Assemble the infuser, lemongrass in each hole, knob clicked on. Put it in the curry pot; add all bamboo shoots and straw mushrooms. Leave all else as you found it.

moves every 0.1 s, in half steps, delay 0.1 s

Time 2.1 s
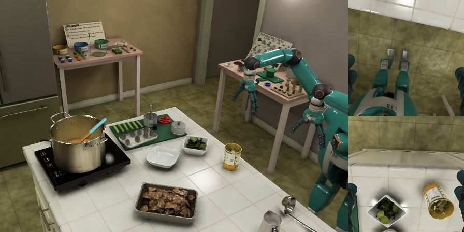C530 R605715657499600500561500421126t500425646i512574647m488574647e670659694 L660711571500600499434501575126t500575645i512426647m488426647e724674539

L502496501500414500500
L502500501498404499500
L500498500498402499500
L500500500498402499500
L500498500500402500500
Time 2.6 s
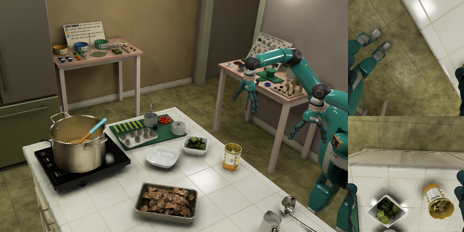C530 R605715657499600500561500421126t500425646i512574647m488574647e670659694 L660711571501600499400501497126t500575645i512426647m488426647e725671541

L500498500499402502500
L502498501498402499500
L500498500498402499500
L499500502500402500500e505480512
L499500502500402500500
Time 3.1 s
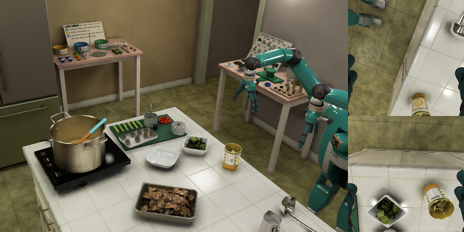C530 R605715657499600500561500421126t500425646i512574647m488574647e670659694 L660711571502600499436500423126t500575645i512426647m488426647e726667543

L500498500498402499500
L501498498498408499500
L503500500500418500500
L514496493499446502500
L531492482497474503500
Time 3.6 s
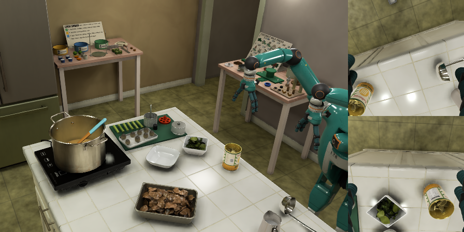C530 R605715657499600500561500421126t500425646i512574647m488574647e670659694 L660711571502600500524500403126t500575645i512426647m488426647e729663545

L553488469496488507500
L573484457497488510500
L584482451497486510500
L585482449495486509500
L583482452495486509500
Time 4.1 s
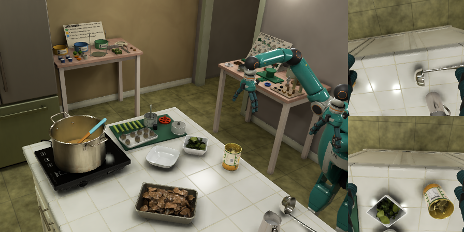C530 R605715657499600499561500421126t500425646i512574647m488574647e670659694 L676708562495600497537499407126t500575645i512426647m488426647e746655532

L583482452494486510500
L581482451494486510500
L583482449495486509500
L584482451494486508500
L583482452494486508500
